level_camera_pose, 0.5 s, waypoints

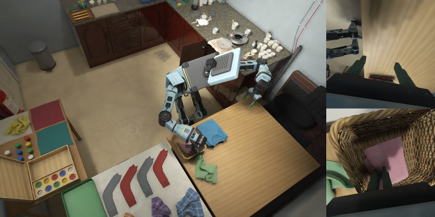R 281 1542 679, -9 98 19, -46 -21 86, 10. L 767 1453 1071, -30 94 -15, 45 0 -89, 79. Base. Camera 2361, 2 83 56, 100 -3 0
R570885420491598519454479586010 L692863518470594485545500411079 B500500500

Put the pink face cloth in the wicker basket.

R568887420490598519453479586006
